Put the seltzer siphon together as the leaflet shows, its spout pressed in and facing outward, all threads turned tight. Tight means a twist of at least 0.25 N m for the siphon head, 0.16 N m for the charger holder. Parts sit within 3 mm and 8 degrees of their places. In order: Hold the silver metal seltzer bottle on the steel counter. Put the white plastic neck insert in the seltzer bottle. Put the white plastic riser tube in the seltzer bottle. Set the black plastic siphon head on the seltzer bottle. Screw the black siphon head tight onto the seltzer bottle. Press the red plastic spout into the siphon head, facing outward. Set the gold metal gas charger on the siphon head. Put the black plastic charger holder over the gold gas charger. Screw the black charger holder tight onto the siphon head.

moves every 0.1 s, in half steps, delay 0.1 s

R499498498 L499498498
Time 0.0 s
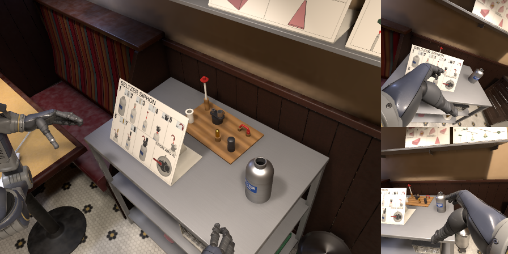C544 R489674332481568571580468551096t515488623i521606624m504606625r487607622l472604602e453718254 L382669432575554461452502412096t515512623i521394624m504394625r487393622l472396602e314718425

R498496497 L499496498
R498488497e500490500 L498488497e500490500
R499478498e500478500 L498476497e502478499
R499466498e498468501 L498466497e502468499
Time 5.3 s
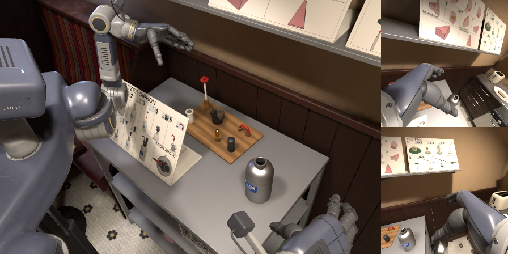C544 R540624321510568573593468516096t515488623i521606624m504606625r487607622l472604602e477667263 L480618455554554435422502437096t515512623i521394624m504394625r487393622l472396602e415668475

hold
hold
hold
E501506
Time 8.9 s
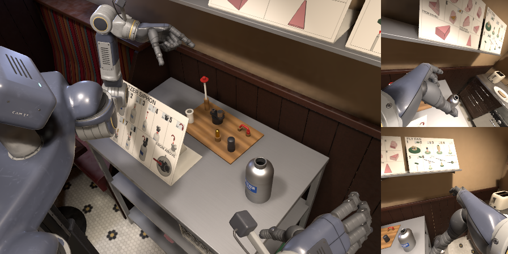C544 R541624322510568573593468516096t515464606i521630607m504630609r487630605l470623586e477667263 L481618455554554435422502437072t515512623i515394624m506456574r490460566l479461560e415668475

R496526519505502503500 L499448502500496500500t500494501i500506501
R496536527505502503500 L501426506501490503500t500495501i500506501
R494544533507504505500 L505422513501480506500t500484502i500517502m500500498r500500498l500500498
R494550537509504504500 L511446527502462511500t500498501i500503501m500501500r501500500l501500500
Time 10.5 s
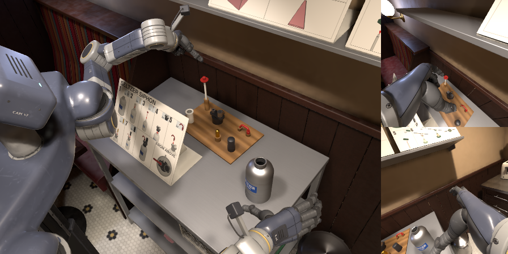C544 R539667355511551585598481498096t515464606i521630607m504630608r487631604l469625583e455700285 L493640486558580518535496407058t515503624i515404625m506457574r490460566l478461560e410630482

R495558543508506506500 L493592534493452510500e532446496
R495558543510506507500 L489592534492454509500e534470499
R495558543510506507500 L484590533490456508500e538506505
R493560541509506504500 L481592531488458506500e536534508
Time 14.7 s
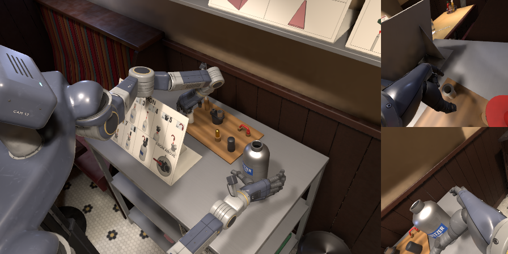C544 R538719416511531594599500489096t515464606i521630607m504630608r487631605l469625583e451703314 L478730518496596527599500514057t515503624i515404625m506457574r490460566l478461560e442657476

R504514547t500511509i500488510m500488510r500487510 L497524498t500487500i500512500
R505516552t500510507i500486510m500487509r500487509l501490509 L497524498t500487500i500512500
R502516553t500506504i500486509m500487508r500487508l501490508 L498518496t500488500i500512500
R501514547t500504502i500486507m500487506r500488506l501490508 L498512496t500490500i500512500
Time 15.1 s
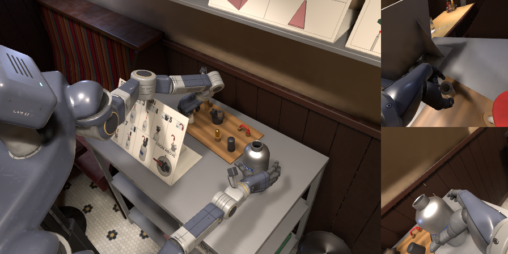C544 R540723427510531594599500489096t515477617i521615620m504615621r487615617l471613596e453700325 L478736517496596526599500514033t515486624i515420625m506457574r490460566l478461560e443660475

R500510532t500504502i500485504m500488503r500488503l501489507 Lt500491500i500512500
R499504519t500505503i500489502m500488501r500489501l500491506 Lt500492500i500505500
R497502508t500508504i500504499m500489500r500489500l500492504 Lt500496500i500505500
Rt500509504m500495500r500494500l500496502 Lt501491498i501512497m500500499r500500499l501500499
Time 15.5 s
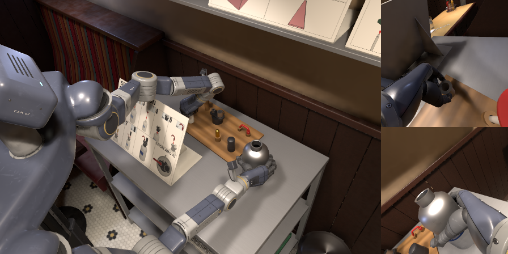C544 R540725434511531594599500489096t515483621i521599625m504598625r487599621l472600604e455695334 L478737517496596527599500514017t515476624i515431626m506457574r490460566l478461560e443661475

Rt500512503m500501500r500499500l500498501 Lt502476492i504528490m500500497r500500497l501500497
Rt500508502i500489502m500497500r500498501l500497502 Lt504463484i507538481m500500497
R499498497t501524504i499478504m500491500r500495501 Lt503465486i506535483m500500497r500500497l501500497
Rt501539502i499472503m500484499r500492501 Li506535483m500500497r500500497
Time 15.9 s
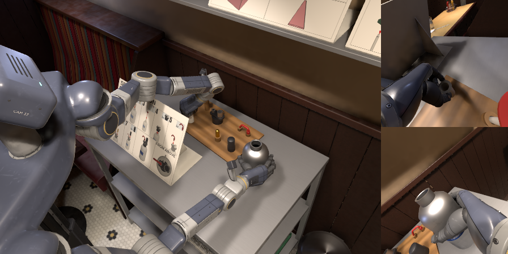C544 R540725434511531594599500489096t515489623i521605624m504598625r487598621l472597606e454695335 L478737517496596527599500514013t515473624i515435625m506457572r490460564l479461557e443661475

Rt501545501m500484499r500492501 Lt503473490i505529488m500500497r500500497l500500498
Rt501547501i500474500m500479498r500491501l500498501 L497494498t502482495i502522493m500500497r500500497l500500498
Rt501548501i500474500m500478498l500496501 L497478498t502490498i502514497m500500497r500500497l500500498e498484506
R499496497l500497501 L501458496t501494499i501510498m500500497r500499497l500499498
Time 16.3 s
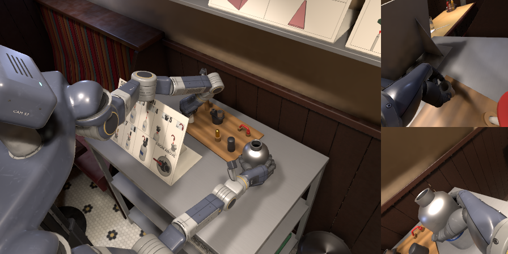C544 R540725434511531594599500489090t515491623i521596625m504596625r487596622l472593608e454695335 L478736517496596527599500514013t515474624i515434625m506456567r490460560l479461554e443661475

R498488496t501548501i500477500m500479498l500496501 L510438485500508500500t501495499i501508498m500500497l500499498
R498480489t500547501 L522428472500516500500t501496499i501506499m500499498
R497478469t500548501i500476500l501496501 L532440457500524500500t501494499m500499500r500498500l500499500
R496480449 L543460445500532500500t501491498i502508498e510478502
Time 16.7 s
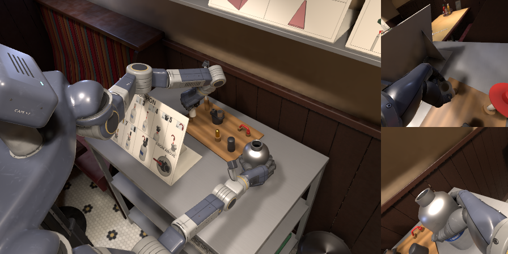C544 R540724432511532594599500489089t516491623i520596625m503596625r487596622l472591608e454696333 L482723513498596527600500505016t515476624i515434626m507456564r490459557l478460552e440654478

R494488435 L548470441500536500500t501489498i502511497m500499500r499498499l500499500e520480499
R493490432 L550472442500536500500t501488498m500500499l500499499e524484497
R492494434 L551472443500534500500t501485497i501514496e528486495
R493496437 L550474442500534500500t500491498i500509497m500500499r500499499e529486493
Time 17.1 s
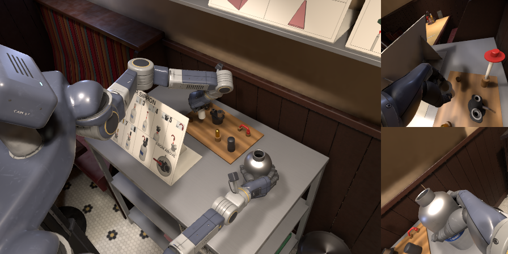C544 R540722418511531594599500488090t516491623i520596625m503596625r487596622l472591608e453701320 L493717501506596527598500478015t515475624i516435626m507455564r490457557l478458552e443650478

R494496442 L549474444500536500500i501508498
R494498452 L549472444500536500500t501492498
R494502469t499548501r501492500l501497501 L547472440498534499500
R496506485 L544472440498534499500t501491498i501509497
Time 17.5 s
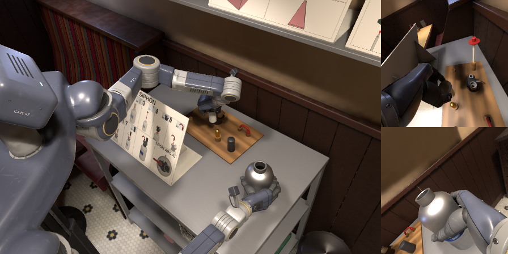C544 R539723407511531594599500489090t515491623i520596625m503596625r487596622l472591608e452704307 L505711488512596524588500453016t515475624i516434626m507455563r490457556l478458551e449647477

R498508496 L543472442501536498500i501510497e532482488
R499508497 L542474439501536498500t501490498e536478486
R497506498 L539472437500536500500t501488497i501512497e531480487
R498504496 L536472435500536500500t502487497i502513497e533484484
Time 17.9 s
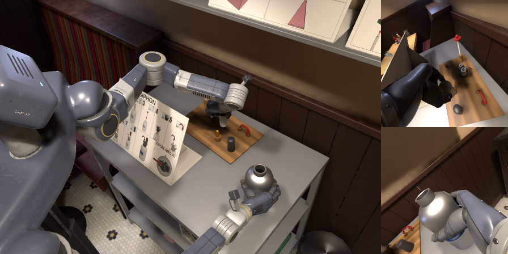C544 R539725406511531594599500489090t515491623i520596625m503596625r487596622l472591608e452704305 L515706475519596520572500431015t515475624i515435625m507455563r490457556l478458551e455643474

R498508496t498548501i501476501r501491501l500496501 L534472433500534500500t501487497e530484484
R498512496 L531474431498534499500e527484485
R498514496 L531472431498536499500t501489498i501512497e525486485
R499516497 L528472432500536500500e526486484
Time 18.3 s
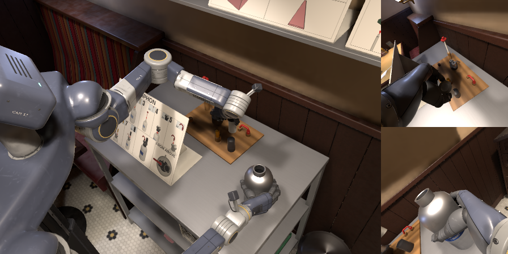C544 R538725406511531595599499489090t516491623i521596625m504596625r487596622l472591608e452703306 L523700460524596514551500414015t515475624i516435626m507455563r490457556l478458551e461639471

R499516497 L526474431500534500500t501490498i501511497e526480484
L526474428500534500500t501490498i502510497
Rt495548501m501479498l500498501 L521474427500536500500t501491498i501509497
L520474426500536500500i501508498
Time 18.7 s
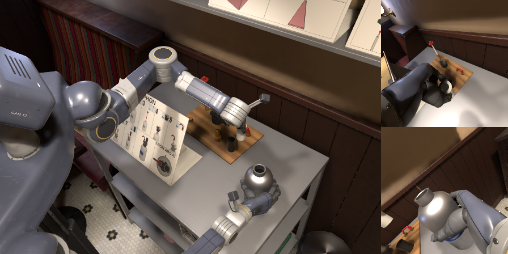C544 R539725406511530595599499489090t517491623i522596625m504595625r488596622l473591608e453703306 L528694445526596507526500403015t515475624i515435625m507455563r490457556l478458551e467635467

Rm500479498l500496501 L517474427500534500500i501509498e524480480
L518474425500534500500t501489498i502511498e526478477
L519472423500536500500i502512497e524480475
Re506494499 L518472425500536500500t501490498i502511497e524484475
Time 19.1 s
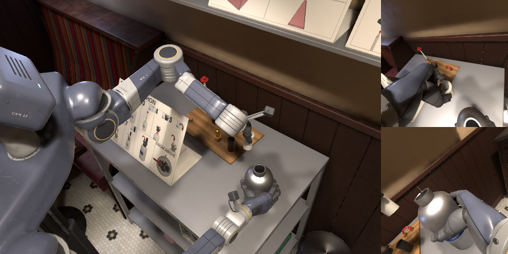C544 R539725406511531595599499489090t516490623i522595625m504595625r488596622l473591608e453704306 L533688428527596500499500400015t515475624i515435626m507455563r490457556l478458551e473632463

L516474424500536500500t501491498i501510497e522488479
Rt494547501l500498501 L517476427498534499500i501509497e523486474
L514484434498530499500t501491498i501508498e519490476
Rl500496501 L513492443500526500500i501509498
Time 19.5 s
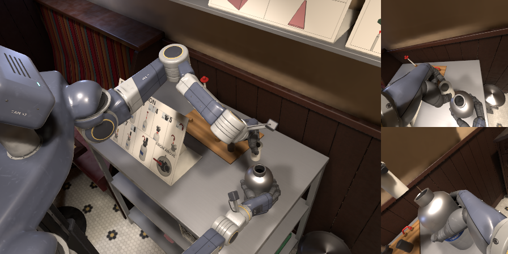C544 R539725406511530595599499489090t516490623i522595625m504595625r488596622l473591608e453703306 L536683411526596493473500404015t515476624i515435625m507455563r490457556l478458551e478628457

L508508464500518500500t501489498i501511498
R497516498 L504520483i502511497
L501516496500502500500t501490498i502511497
Lt501491498i502510497
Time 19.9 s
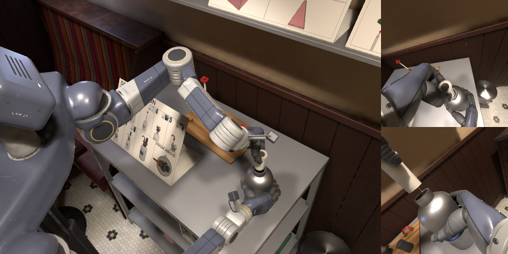C544 R539725406511530595599499489090t516490623i522595625m504595625r488596622l473591608e453703306 L538685405525596490463500407015t515475624i515435626m507455563r490457556l478458551e480629454

Rt493547501l500498501 Li501508498
Lt501491498
Rt492547501l501496501 Li501509498
hold
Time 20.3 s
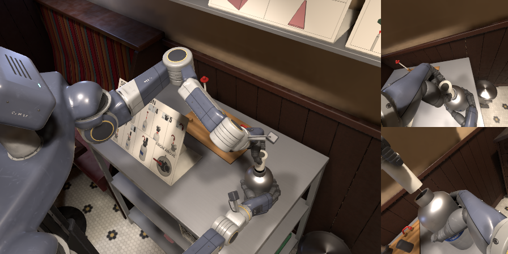C544 R539725406511530595599499489090t516490623i522595625m504595625r488596622l473591608e453703306 L538685405525596490463500407015t515475624i516435625m507455563r490457556l478458551e481629454

hold
L500500500
hold
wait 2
L496504499501500491500
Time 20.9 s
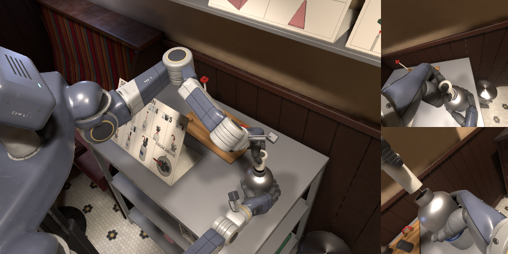C544 R539725406511530595599499489090t516490623i522595625m504595625r488596622l473591608e453703306 L538685405525596490463500407015t515475624i516434626m507455563r490457556l478458551e480629454

L492508502503500482500
L492510502504500481500
L492510502505500482500
Rt491546501r501492500 L494512501e501498498
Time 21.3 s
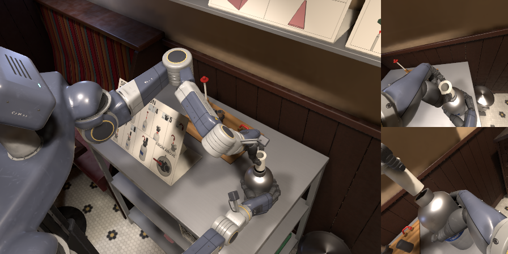C544 R539725406511530595599499489090t516490623i522595625m504595625r488596622l473591608e453703306 L537687406536593492463506407015t515475624i516434626m507455563r490457556l478458551e480631455

L498510499502500497500e502502497
L499508497e502504501
hold
L496502499
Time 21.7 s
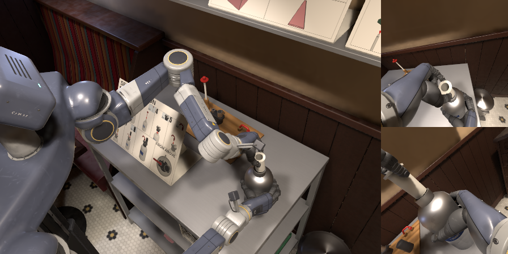C544 R539725406511531595599499489090t515490623i522595625m504595625r488596622l473591608e453703306 L537689406539592493463509407015t515475624i516434626m507455563r490457556l478458551e480632455

L492502497
L494502498
hold
L503504499498500506500
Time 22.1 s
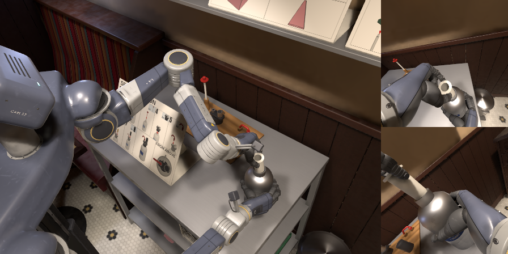C544 R539725406511530595599499489090t515490623i522595625m505595625r488596622l473591608e453703306 L536690406539592493463509407015t515475624i516434626m507455563r490457556l478458551e480632455

L507506500496500509500
hold
Rt492545501r500491501
L498500499
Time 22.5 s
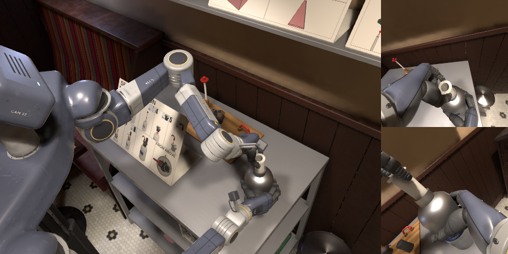C544 R539725406511530595599499489090t515490623i522595625m505595625r488596622l473591608e453703306 L537691406535593492463506407015t515475624i516434626m507455563r490457556l478458551e480632455

hold
hold
hold
L504502501499500509500
L509506501499500516500
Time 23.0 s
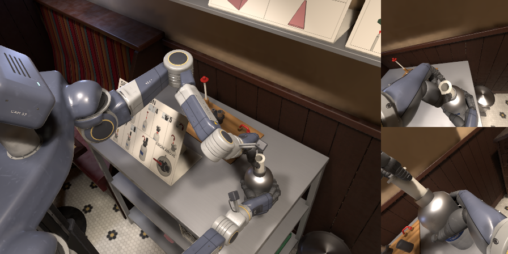C544 R539725406511530595599499489090t515490623i522595625m505595625r488596622l473591608e453703306 L537691406536593492463506407015t515475624i516434626m507455563r490457556l478458551e480632455

L508510498498500513500
L504516498499500509500
L500524500e503506495
L500528500
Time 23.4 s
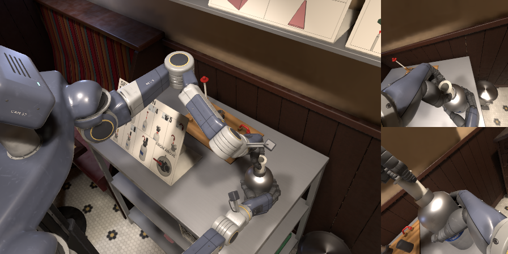C544 R539725406511530595599499489090t515490623i522595625m505595625r488596622l473591608e453703306 L538694406526596490463501407015t515475624i516434626m507455563r490457556l478458551e481634454

L500524500
L498518499
L498514499t502492498
L500512500
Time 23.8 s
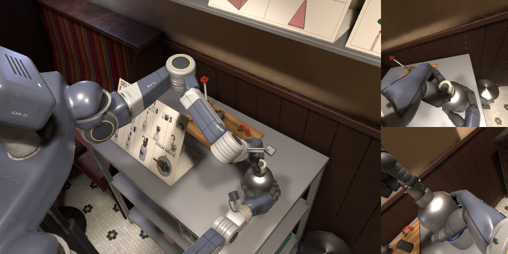C544 R539725406511530595599499489090t515490623i522595625m505595625r488596622l473591608e453703306 L538699406526596490463501407015t515475624i516434626m507455563r490457556l478458551e481636454

L500508500
Rt493544502m500479499 Lt501490498i501510497
Lt501489498i501510497
hold
